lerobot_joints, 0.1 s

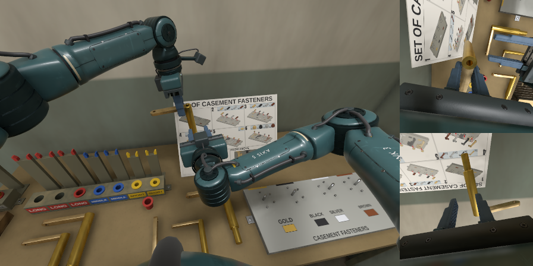R joints 80 28 -105 127 -7 -101 94, 492 -72 258, 99 -2 -17, 0 99 -15, 36. L joints 100 3 -88 54 103 -91 137, 555 -29 302, -1 -17 -99, -100 8 0, 20. Torso joints 483. Base. Camera 114 -14 571, 76 -12 -64, -16 -99 0
{"right_j1.pos": 80.2, "right_j2.pos": 28.2, "right_j3.pos": -105.4, "right_j4.pos": 126.8, "right_j5.pos": -7.3, "right_j6.pos": -100.7, "right_j7.pos": 94.0, "right_grip.pos": 33, "left_j1.pos": 100.1, "left_j2.pos": 3.1, "left_j3.pos": -87.9, "left_j4.pos": 53.8, "left_j5.pos": 103.0, "left_j6.pos": -90.8, "left_j7.pos": 137.3, "left_grip.pos": 18, "t1.pos": 482.8, "forward.pos": 0.0, "left.pos": 0.0, "turn_left.pos": 0.0}

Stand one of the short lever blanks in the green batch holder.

{"right_j1.pos": 76.6, "right_j2.pos": 27.5, "right_j3.pos": -97.4, "right_j4.pos": 131.8, "right_j5.pos": 9.6, "right_j6.pos": -105.1, "right_j7.pos": 93.9, "right_grip.pos": 32, "left_j1.pos": 100.5, "left_j2.pos": 9.8, "left_j3.pos": -88.5, "left_j4.pos": 61.5, "left_j5.pos": 103.5, "left_j6.pos": -91.5, "left_j7.pos": 128.2, "left_grip.pos": 0, "t1.pos": 482.9, "forward.pos": 0.0, "left.pos": 0.0, "turn_left.pos": 0.0}
